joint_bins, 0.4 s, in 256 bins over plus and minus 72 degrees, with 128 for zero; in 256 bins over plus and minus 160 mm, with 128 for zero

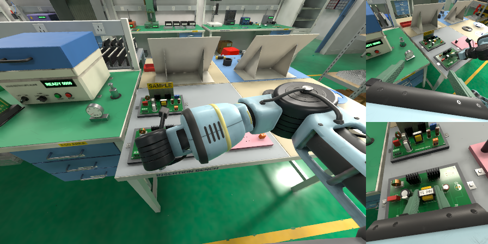R joints 124 6 -100 109 -137 91 104, 516 54 48, 70 4 -71, 6 -100 0, 37. L joints 45 60 49 127 -78 97 -9, 392 410 286, 71 -48 -52, -62 -77 -13, 110. Torso joints 317. Base. Head -3 45. Camera 223 -5 419, 70 -4 -71, -6 -100 0

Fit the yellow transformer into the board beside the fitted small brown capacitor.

127 128 127 129 127 128 129 63 128 128 128 128 128 128 128 255 128 128 128 128 128 128
